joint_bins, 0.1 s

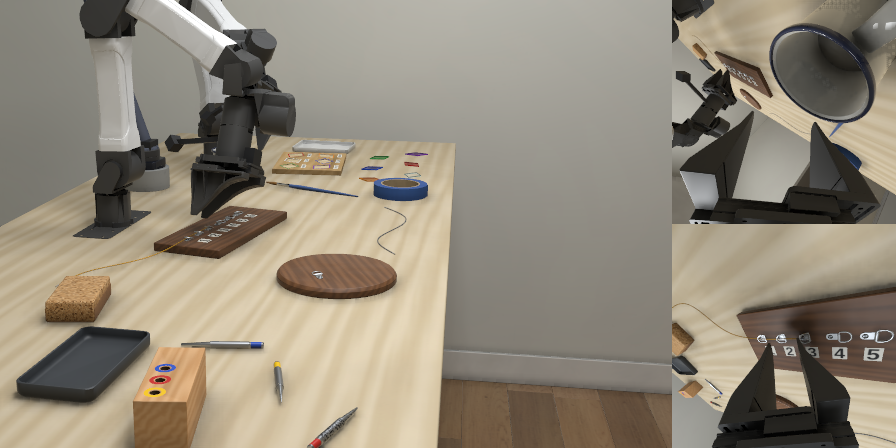R joints -3 -2 125 60 111 10, 247 -364 53, -7 -36 -93, 20 91 -37, 33. L joints 48 -29 144 13 76 30, 215 37 109, 33 -73 -60, 52 67 -52, 75. Camera 753 -1812 432, -18 95 -26, 98 19 1

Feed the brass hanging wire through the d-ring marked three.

117 127 124 129 126 137 104 128 128 128 128 128 128 255
